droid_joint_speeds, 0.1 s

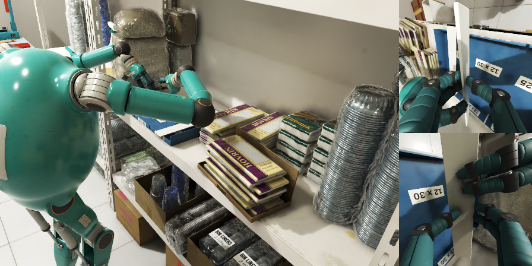R joints 57 68 -39 110 100 -50 -26, 508 -125 982, 28 72 -63, 23 59 78, 25, tips 0 -20 144, 12 23 147, -12 21 147. L joints 74 32 -44 100 81 -73 -32, 458 -93 984, 2 -66 -75, 24 73 -64, 0, tips 0 7 144, 12 -7 146, -12 -7 146. Torso joints 464. Base. Camera -595 -968 1564, 75 43 -50, 52 -85 5

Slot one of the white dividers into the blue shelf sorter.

[0.00, 0.00, 0.00, 0.00, 0.00, 0.00, 0.00, 0.62, 0.000, -0.083, 0.001, 0.000, 0.081, 0.005, 0.000, 0.082, 0.000, 0.00, 0.00, 0.00, 0.00, 0.00, 0.00, 0.00, 1.00, 0.000, 0.000, 0.000, 0.000, 0.000, 0.000, 0.000, 0.000, 0.000, 0.000, 0.000, 0.000, 0.00]
